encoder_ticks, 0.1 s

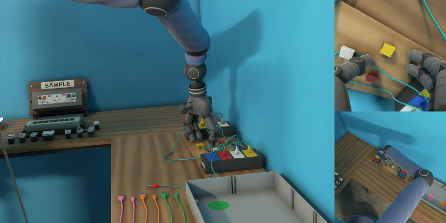R joints 80 19 -108 81 -58 -9 44, 832 -4 36, 10 12 -99, -30 95 8, 70, tips 0 -47 175, 15 46 177, -15 46 177. Torso joints 865. Base. Camera 339 -1481 537, 23 94 -24, 96 -26 -6
2955,2268,815,2970,1387,1949,2543,70,0,-47,175,15,46,177,-15,46,177,865,0,0,2048

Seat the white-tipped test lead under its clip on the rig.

2954,2264,817,2952,1389,1957,2531,70,0,-47,175,15,46,177,-15,46,177,865,0,0,2048
